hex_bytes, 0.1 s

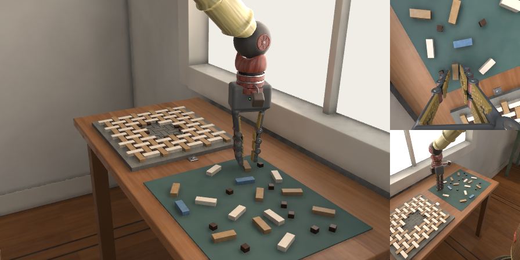R 124 431 907, 0 100 0, -99 0 -13, 25. Camera 469, 0 38 93, 100 0 0

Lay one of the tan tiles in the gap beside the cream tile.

807801832800800800D06
